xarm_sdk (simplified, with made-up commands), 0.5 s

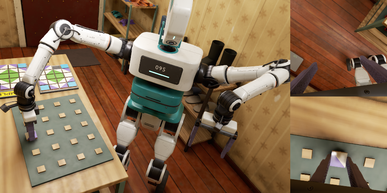R 496 -468 35, 0 0 -100, -66 -75 0, 45. L 374 303 216, 0 0 -100, 0 -100 0, 128. Base. Camera 1161 149 971, -79 -15 -60, -31 94 17
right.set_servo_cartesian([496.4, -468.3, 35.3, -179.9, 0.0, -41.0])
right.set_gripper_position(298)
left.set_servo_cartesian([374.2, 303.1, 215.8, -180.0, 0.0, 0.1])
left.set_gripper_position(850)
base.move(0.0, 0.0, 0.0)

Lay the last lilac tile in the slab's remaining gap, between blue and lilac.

right.set_servo_cartesian([464.6, -482.3, 62.8, -179.8, 0.0, -36.3])
right.set_gripper_position(232)
